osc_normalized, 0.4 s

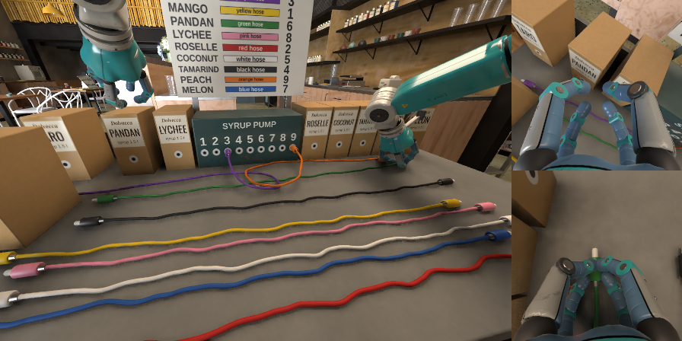R 490 -640 20, -7 -64 -77, -64 62 -46, 10, tips 0 -7 121, 7 0 122, 0 16 122, -20 0 122. L 629 75 220, 73 17 -66, 67 -38 64, 25, tips 0 19 123, 19 0 123, 0 -19 123, -20 0 124. Base. Head -20 27. Camera 162 -31 252, 83 -31 -46, -35 -94 0

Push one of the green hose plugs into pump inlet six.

[0.003, 0.001, 0.156, 0.000, 0.000, 0.000, 1.00, 0.000, 0.017, -0.011, -0.015, 0.000, -0.013, -0.006, -0.017, -0.014, 0.024, 0.000, -0.020, 0.001, 0.000, 0.003, 0.000, 0.000, 0.000, 0.60, 0.000, 0.000, 0.000, 0.000, 0.000, 0.000, 0.000, 0.000, 0.000, 0.000, 0.000, 0.000, 0.000, 0.000, 0.000, 0.000, 0.000]
